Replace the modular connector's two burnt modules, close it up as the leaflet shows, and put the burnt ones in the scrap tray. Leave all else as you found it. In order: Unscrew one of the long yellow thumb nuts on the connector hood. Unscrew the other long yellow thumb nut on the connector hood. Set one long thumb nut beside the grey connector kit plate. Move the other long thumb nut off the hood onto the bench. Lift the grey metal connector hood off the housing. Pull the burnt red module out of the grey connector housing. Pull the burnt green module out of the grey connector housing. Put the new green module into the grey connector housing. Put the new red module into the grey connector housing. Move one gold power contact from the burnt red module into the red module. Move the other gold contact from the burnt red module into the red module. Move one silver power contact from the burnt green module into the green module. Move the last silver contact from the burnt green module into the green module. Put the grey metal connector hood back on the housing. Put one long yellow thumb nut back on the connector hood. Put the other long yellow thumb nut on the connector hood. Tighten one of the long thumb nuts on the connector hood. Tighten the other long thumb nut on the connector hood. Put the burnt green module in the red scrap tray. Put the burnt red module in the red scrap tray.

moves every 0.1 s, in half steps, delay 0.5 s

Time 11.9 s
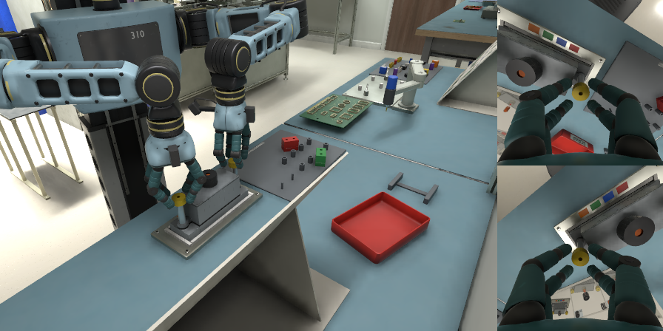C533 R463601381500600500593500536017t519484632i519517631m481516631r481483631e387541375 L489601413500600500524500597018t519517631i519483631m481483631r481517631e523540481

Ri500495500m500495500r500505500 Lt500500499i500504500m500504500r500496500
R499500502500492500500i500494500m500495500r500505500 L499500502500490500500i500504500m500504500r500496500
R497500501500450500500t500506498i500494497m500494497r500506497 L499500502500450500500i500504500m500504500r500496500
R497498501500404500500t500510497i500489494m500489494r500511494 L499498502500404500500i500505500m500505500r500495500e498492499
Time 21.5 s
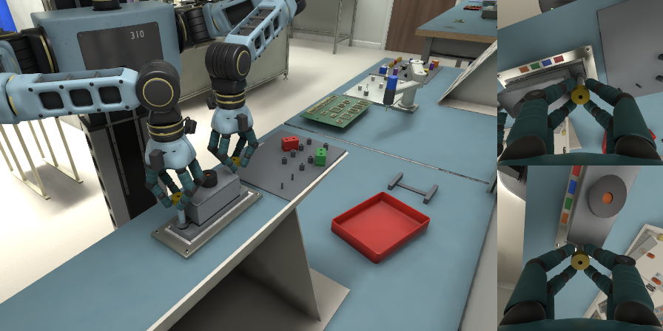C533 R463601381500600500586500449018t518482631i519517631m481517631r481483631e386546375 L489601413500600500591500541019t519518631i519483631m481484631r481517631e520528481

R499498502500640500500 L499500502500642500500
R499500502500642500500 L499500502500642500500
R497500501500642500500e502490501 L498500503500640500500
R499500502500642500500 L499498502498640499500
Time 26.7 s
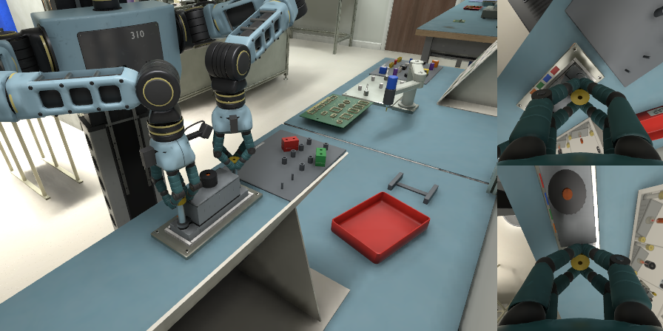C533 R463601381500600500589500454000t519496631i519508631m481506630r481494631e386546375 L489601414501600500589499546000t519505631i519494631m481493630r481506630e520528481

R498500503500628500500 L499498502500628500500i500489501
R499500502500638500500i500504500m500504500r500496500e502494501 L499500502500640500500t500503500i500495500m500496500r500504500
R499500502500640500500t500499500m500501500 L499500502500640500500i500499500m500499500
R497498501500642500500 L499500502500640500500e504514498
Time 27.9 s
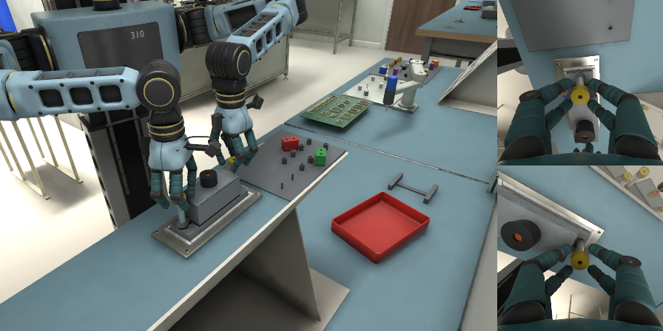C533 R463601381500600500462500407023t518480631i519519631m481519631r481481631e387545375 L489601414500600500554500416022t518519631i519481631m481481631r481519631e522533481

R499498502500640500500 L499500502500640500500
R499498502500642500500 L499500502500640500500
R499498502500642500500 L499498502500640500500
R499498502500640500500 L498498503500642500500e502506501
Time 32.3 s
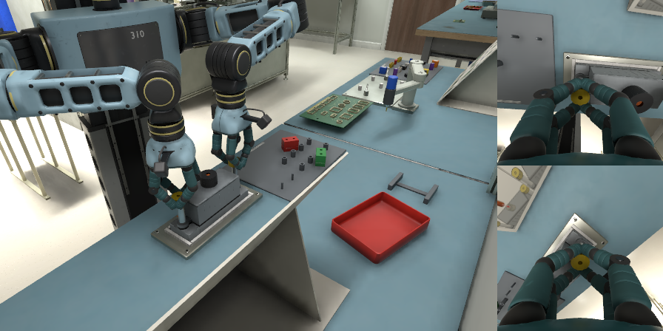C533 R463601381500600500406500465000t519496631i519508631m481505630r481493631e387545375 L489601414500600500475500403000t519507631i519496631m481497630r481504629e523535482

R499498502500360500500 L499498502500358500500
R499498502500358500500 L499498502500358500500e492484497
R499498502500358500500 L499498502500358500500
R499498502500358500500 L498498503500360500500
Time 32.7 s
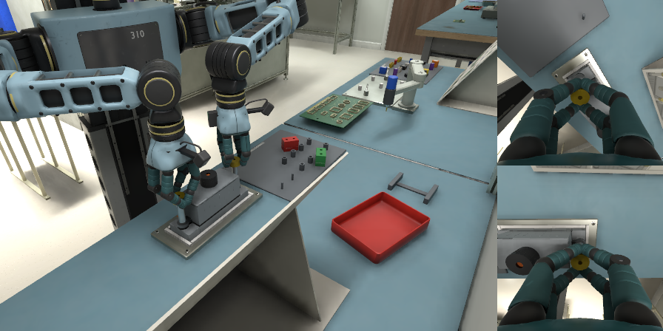C533 R463601381500600500457500410000t519496631i519508631m481505630r481493631e387545375 L489601414500600500549500413000t519507631i519496631m481497630r481504629e522532481

R499498502500360500500e502496501 L498498503499360502500
R499498502500360500500 L498498503499360502500e492482497
R498498503500386500500t500504497i500492496m500494497r500507496 L499498502500384500500t500495498i500507496m500505497r500496498
R499498502500430500500t500497499i500500498m500502499r500499499 L499498502500430500500t500502499i500499498m500497499r500504500
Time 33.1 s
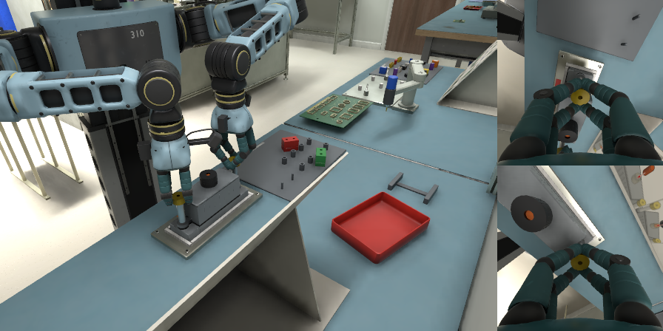C533 R463601381500600500542500409000t519496631i519508631m481505630r481493631e387546375 L489601414500600500598500482000t519507631i519496631m481497630r481504629e521530481

R499498502500498500500t500488500i500508500m500510501r500491500 L499498502500498500500t500509500i500489500m500488501r500512501
R499498502500566500500t500486501i500511501m500513501r500488501 L499498502500566500500t500511501i500486501m500485502r500515502
R498500503500614500500t499487501i500511501m500513501r500488501 L499500502500614500500i500485501m500485502r500515502
R497500501500636500500t500494500i500506500m500507500r500493500 L499500502500636500500i500491500m500491501r500508501
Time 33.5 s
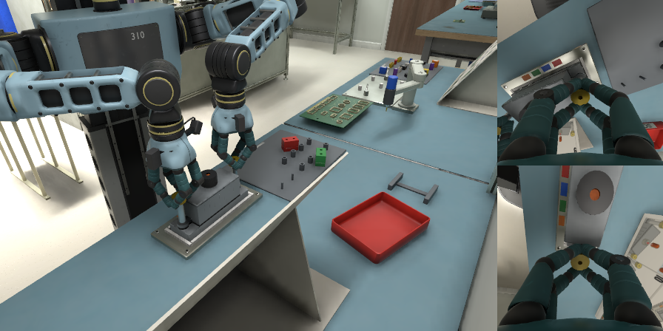C533 R463601381500600500596500471000t519496631i519508631m481505630r481493631e386545375 L489601414500600500579500561000t519507631i519496631m481497630r481504629e520527481

R497500501500640500500t500499500i500502500r500498500 L499500502500640500500i500497500m500497500r500503500
R497500501500640500500 L499500502500640500500
R499500502500640500500 L498500503500640500500r500499500e503512499
R499500502500642500500m500499500 L499500502500642500500
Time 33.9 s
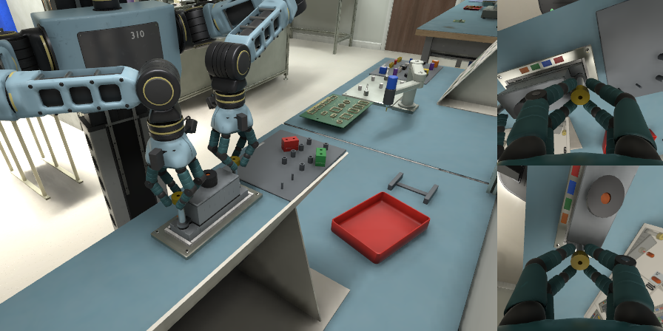C533 R463601381500600500586500449019t519482631i519517631m481517631r481483631e387545375 L489601414500600500591500540018t519518631i519484631m481484631r481517631e520528481

R499500502500642500500 L499500502500642500500
R498500503500640500500 L499500502500640500500
R498500503500640500500 L499500502498640499500
R499498502500640500500 L499500502498640499500e503510499
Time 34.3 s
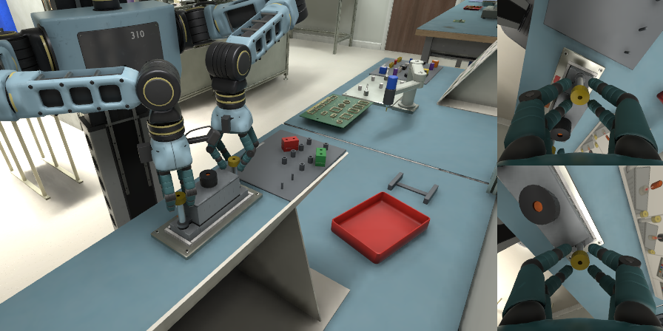C533 R463601381500600500516500401022t519481631i519519631m481520631r481481631e387545375 L489601414500600500590500456022t519519631i519480631m481480631r481520631e521531481

R499498502500642500500 L499500502500642500500
R499500502500642500500 L498498503500642500500
R499500502500640500500e502492501 L498500503500640500500
R499500502500640500500 L499500502500640500500
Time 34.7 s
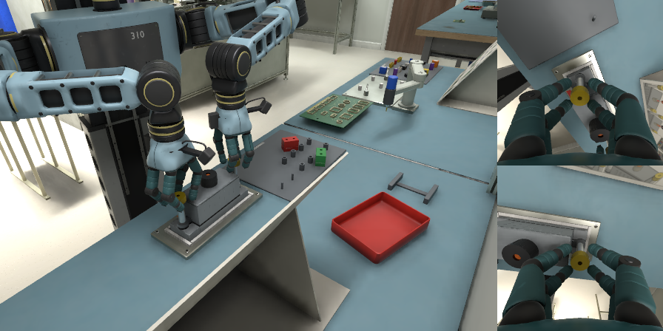C533 R463601381500600500434500425022t519481631i519519631m481519631r481481631e387546375 L489602414500600500523500403022t519519631i519481631m481480631r481519631e522534481

R499498502500640500500 L499500502500640500500
R496500502500640500500 L499500502500640500500e499506497
R497500501500640500500 L499500502500640500500
R499500502500642500500 L499498502500642500500
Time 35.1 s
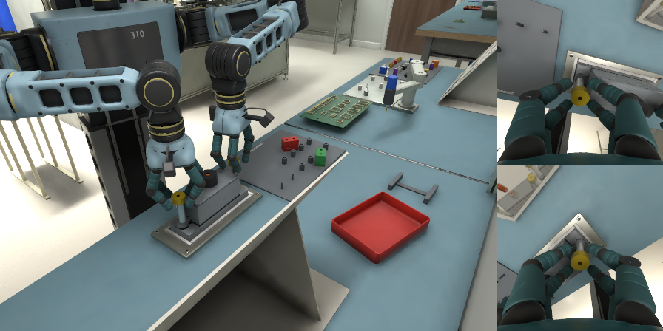C533 R463601381500600500401500514022t519481631i519519631m481519631r481481631e387545375 L489602414500600500432500427022t519519631i519481631m481480631r481519631e523536481

R499498502500642500500 L499500502500642500500
R499498502500640500500 L499500502500640500500
R499500502500640500500t500505500i500495500m500496500r500505500e503490502 L499500502500640500500t500494500i500505500m500505500r500495500
R499500502502640501500 L499500502500640500500e499506497
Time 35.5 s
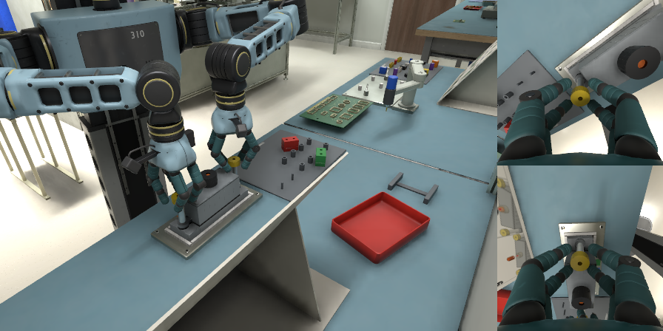C533 R463602381500600500438500578022t519481631i519519631m481519631r481481631e386544375 L489602414500600500400500495022t519519631i519481631m481480631r481519631e523537481

R499500502502616501500t500506500i500495500m500496500r500505500 L499500502500616500500t500494500i500505500m500505500r500495500
R499498502500570500500t500506500i500495500m500496500r500505500 L499500502500568500500t500494500i500505500m500505500r500495500
Rt500505500i500495500m500496500r500505500 L499498502500528500500t500494500i500505500m500505500r500495500
Rt500506500i500495500m500496500r500505500 Lt500494500i500505500m500505500r500495500
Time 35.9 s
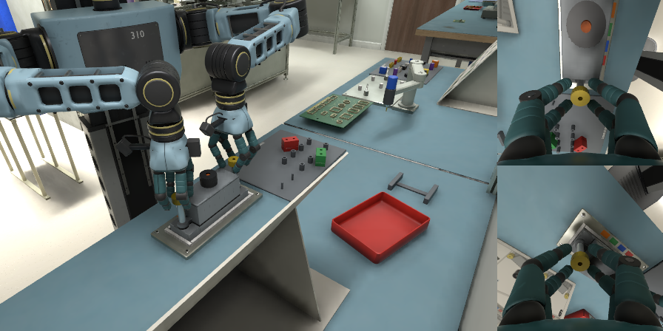C533 R463602381500600500531500595017t519484631i519517631m481517631r481483631e387543375 L489602414500600500441500580017t519516632i519483631m481483631r481517631e523539482

Rt500506500i500495500m500496500r500505500 Lt500495500i500505500m500505500r500495500
Ri500495500m500496500r500505500 Li500505500m500505500r500495500
Ri500495500m500496501r500505500 L499500502i500506500m500505500r500495500
Rm500495500 Lt499496498i500505498m500504498r500496498
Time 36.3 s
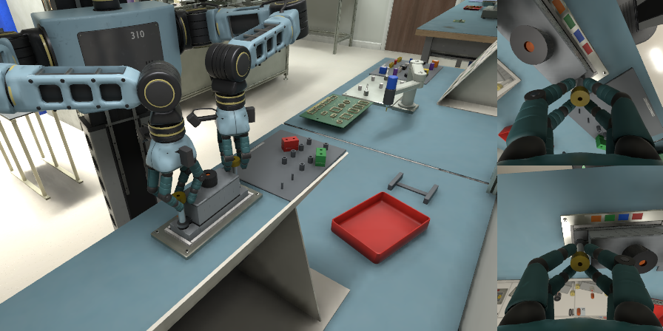C533 R463602381500600500567500574004t519490631i519511631m481512631r481489631e387542375 L489602414500600500478500598004t519509632i519488631m481488631r481511631e524540482

R499500502500474500500i500498499m500497500r500502499 L499500502500474500500t499492497i500510496m500509496r500491496
R499500502500428500500t500505497i500493496m500495497r500506497 L499500502500426500500t500492496i500511495m500510495r500490495
R499500502500386500500t500508496i500488494m500491495r500511495 L499498502500386500500t500492496
R498498503500366500500i500487494m500491495r500511495 L499498502500366500500e498492499
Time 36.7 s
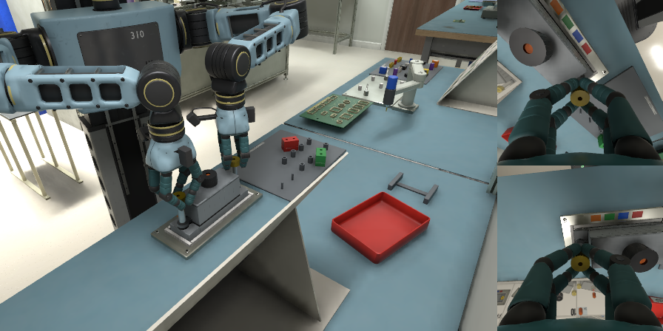C533 R463602381500600500567500574000t519494632i519508632m481509631r481492632e387542375 L489602414500600500478500598000t519506632i519492632m481492632r481507632e523540482

R498498503500360500500t499507497i500488495 L499498502500360500500r500491496
R498498503500358500500 L499498502500358500500
R499498502500358500500 L499498502500358500500
R497498501500358500500 L499498502498360499500e497488498
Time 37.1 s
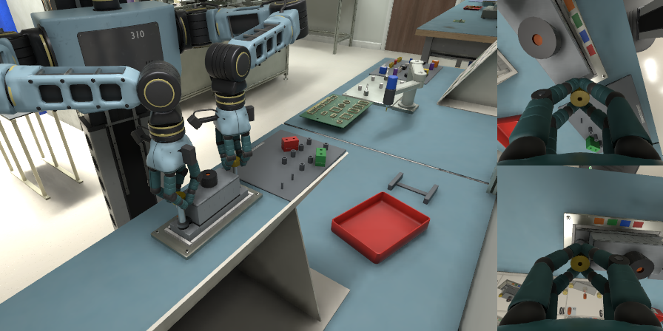C533 R463602381500600500536500593000t519495631i519507631m481507631r481494631e387543375 L489602414500600500445500583000t519505631i519493632m481493631r481506631e523540482

R499498502498360499500 L499498502498360499500
R499498502498360499500 L499498502498360499500
R499498502498360499500 L499498502500358500500
R499498502500358500500 L499498502500358500500e497488498
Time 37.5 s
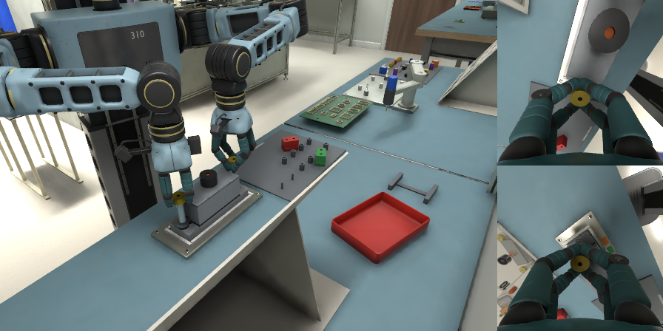C533 R463602381500600500452499588000t519497630i519504631m481506630r481494631e387544375 L489602414500600500401500511000t519505631i519493631m481494631r481506631e523538481

R499498502500358500500 L499498502500358500500
R498498503500358500500 L499498502500360500500
R498498503500360500500 L499498502500360500500
R498498503500360500500 L499498502500360500500e495488497
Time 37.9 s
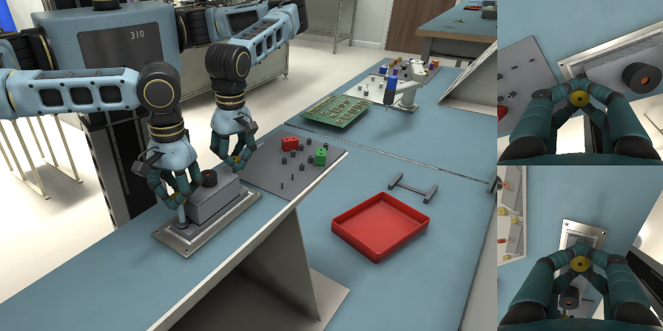C533 R463602381500600500402500519000t519498630i519505631m481506630r481494631e387545375 L489602414500600500428500431000t519505631i519493632m481494631r481506631e523536482

R499498502500360500500 L499498502500358500500
R497498501500358500500 L499498502500358500500
R497498501500358500500 L499498502500358500500
R498496503500358500500e500496500 L499498502500360500500e493484496
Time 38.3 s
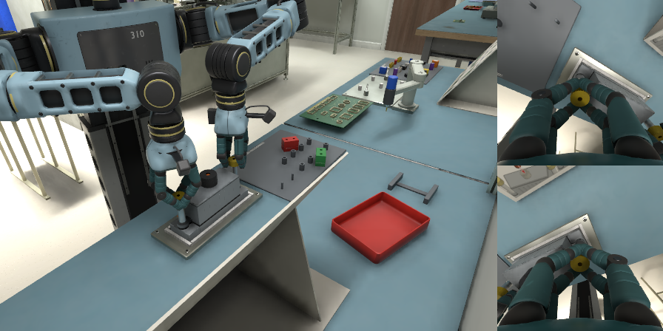C533 R463602381500600500423500437000t519498630i519505631m481506630r481494631e387545375 L489602414500600500507500400000t519505631i519493632m481493631r481506631e522534481

R498496503501360498500 L499496502500360500500
R497494501501360498500 L499494502500360500500
R497494501500360500500 L499494502500358500500
R499494502500358500500 L498494503500358500500
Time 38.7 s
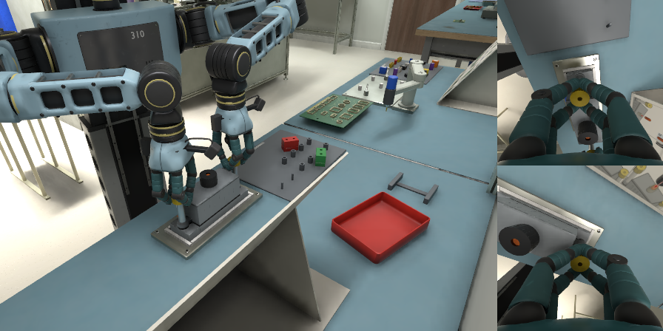C533 R463602381499600500510500401000t519498630i519505631m481506630r481494631e387546375 L489602414500600500587500451000t519505631i519493632m481493631r481506631e522532481

R498496503500384500500 L498496503500384500500e492484497
R499498502500432500500 L499498502500432500500
hold
hold
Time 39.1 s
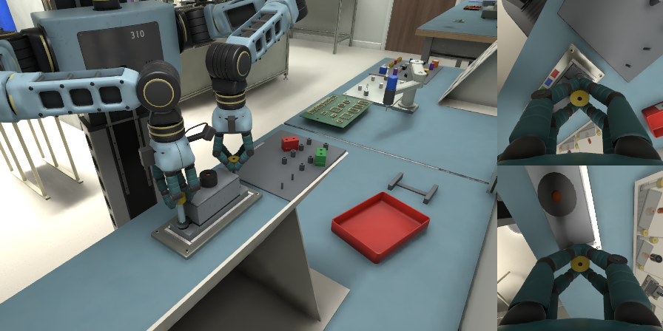C533 R463601381500600500576500435000t519498630i519504631m481507630r481494631e386546375 L489601414500600500597500525000t519505631i519493632m481494631r481506631e521529481

L499498502t500495497i500508496m500507497r500494497
R499498502500500500500
Lt499495498
hold
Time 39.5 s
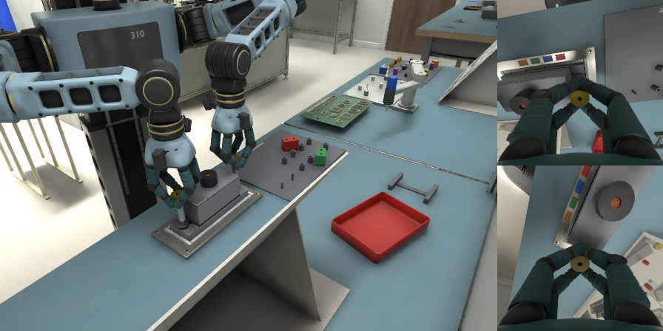C533 R463601381500600500598500482000t519498630i519504631m481507630r481494631e387546375 L489601414500600500572500570000t519505631i519493632m481494631r481506631e520527481

hold
hold
L499496502
hold
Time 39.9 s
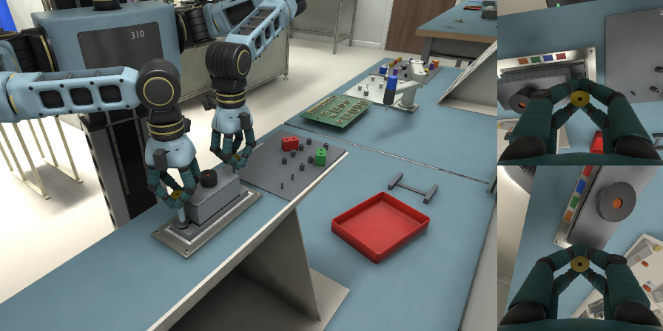C533 R463601381500600500598500482000t519498630i519504631m481507630r481494631e387546375 L489601414500600500572500570000t519505631i519493631m481494631r481506631e520527481

hold
hold
R498490503 L499490502
R497480501 L501480503
R492470494498502499500 L509472504500508500500
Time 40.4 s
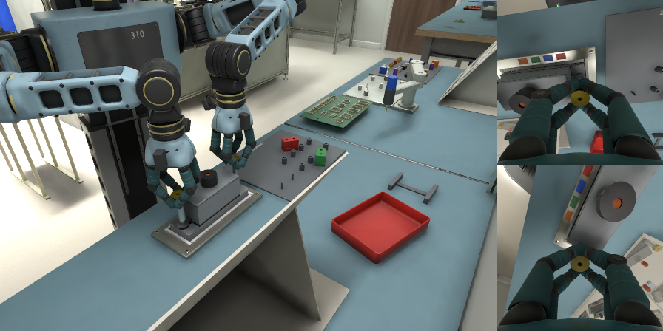C533 R463601381500600500598500482000t519498630i519504631m481507630r481494631e387546375 L489601414500600500572500570000t519505631i519493631m481494631r481506631e520527481

R483470482498506499500 L523470508500518500500
R465478459500512500500 L552478516500540500500
R446490437500518500500 L581490523500560500500
R428496413500524500500 L605504527500578500500t500494497r500492497
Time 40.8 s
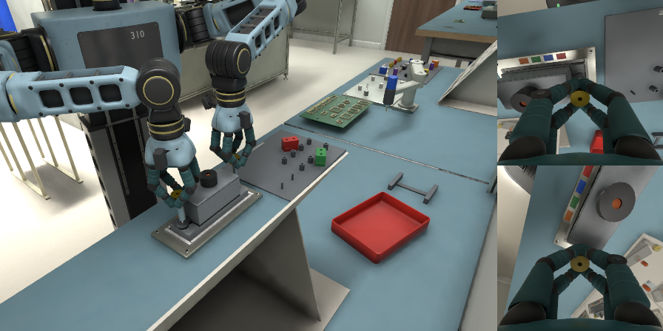C533 R463599381500600500598500482000t519497630i519504630m481507630r481494631e387546375 L489599414500600500572500570000t519505631i519493631m481494631r481506631e520526482

R418500399499528502500 L613516530500582500500t500493497i500510496m500508496r500491496
R415504397499528502500 L596534526501570498500i500511495m500509496
R421512406499526502500 L570550521501552498500r500491496
R436532426499520502500e460508499 L537550513501530498500
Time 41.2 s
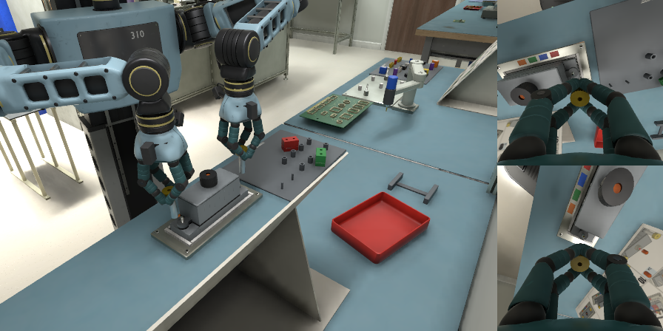C533 R458596374500600500597500476000t519497630i519504630m481507630r481494631e381544374 L497596416500600500585500553000t519505631i519493631m481494631r481506631e523527487

R455552448500514500500 L514538507
R476568474500508500500 L503520502499504497500
R489570491 L501508503t500495498i500508497m500506497r500494497
R497560501
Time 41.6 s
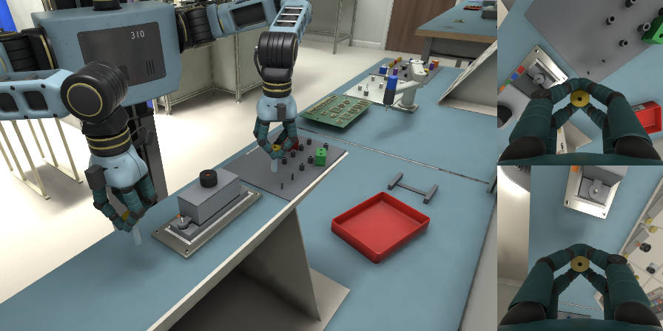C533 R444596357500600500592500460000t519497630i519504630m481507630r481494631e368545372 L515601420499600500599501512000t519505631i519493631m481494631r481506631e527533495

R498542503
R498522503
R499512502
hold
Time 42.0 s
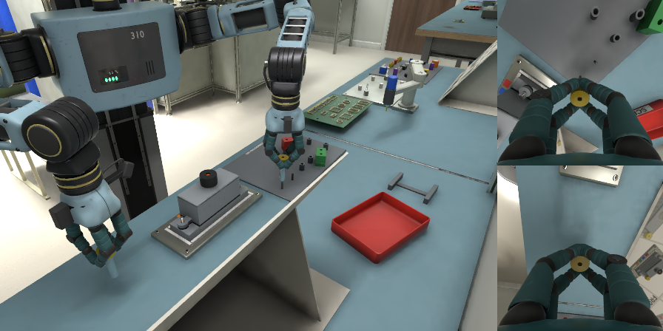C533 R438609349500600501589501454000t519497630i519504630m481507630r481494631e365549372 L517606421500600500600500505000t519505631i519493631m481494631r481506631e527535495

hold
hold
L500504500
L498508499
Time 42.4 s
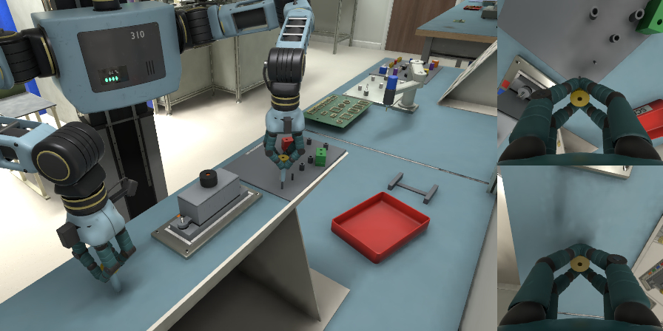C533 R438613350500600500589500454000t519497630i519504630m481507630r481494631e365551372 L517606421500600500600500506000t519505631i519493632m481494630r481506631e527535495

L498510499
L497510501
L499510502
L499510502
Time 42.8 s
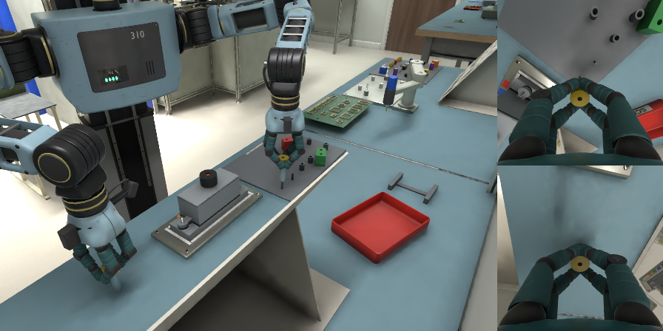C533 R438614349500600500589500454000t519497630i519504630m481507630r481495631e365551372 L517606421500600500600500506000t519505631i519493632m481494630r481506631e527535495

L499508502e499500494
Le498494496
hold
hold
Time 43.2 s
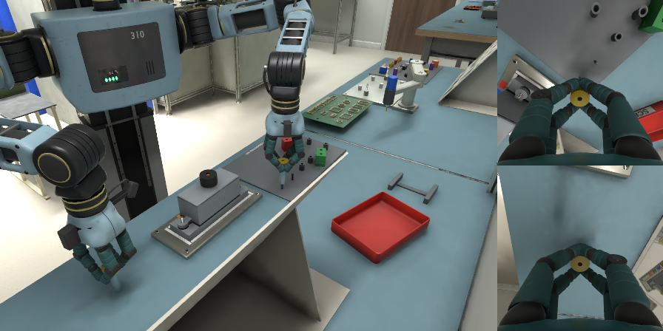C533 R438614349500600500589500454000t519497630i519504630m481507630r481495631e365551372 L517609420500600500600500506000t519505631i519493632m481494630r481506631e527536494

L499496502499500502500
hold
L499498502
L499500502
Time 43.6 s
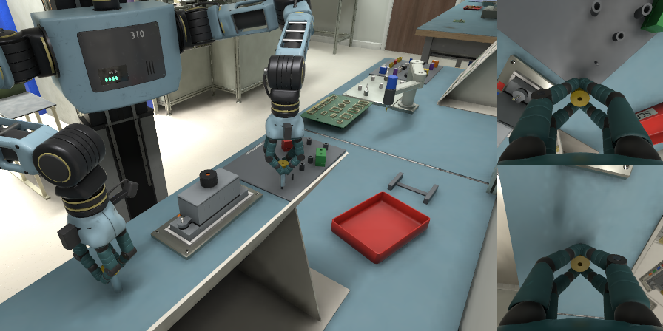C533 R438614349500600500589500454000t519497630i519504630m481507630r481495631e365551372 L517610420500600500600500506000t519505631i519493632m481494630r481506631e527535494

L499506502
L499512502
L499514502
L499514502
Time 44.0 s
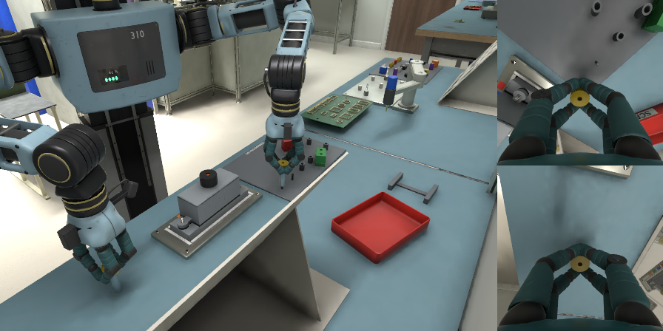C533 R438614349500600500589500454000t519497630i519504630m481507630r481495631e365551372 L517609420499600500600501506000t519505631i519493632m481494630r481506631e527535494

Lt499500499i500503498m500502499r500498499
Lt499508500i500495499m500494500r500507500
Lt499513500i500489500m500488501r500512501
Lt500513500i500488500m500487500r500513500
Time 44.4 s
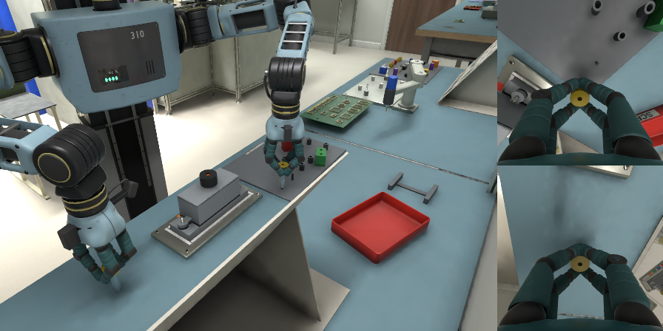C533 R438614349500600500589500454000t519497630i519504630m481507630r481495631e365551372 L517611420499600500600501506000t519505631i519493632m481494630r481506631e527536494

Lt500510500m500491500r500511500
Lt500504500i500496500m500496500r500504500
Lt500501500i500499500m500499500
L498498503t500499500r500499500
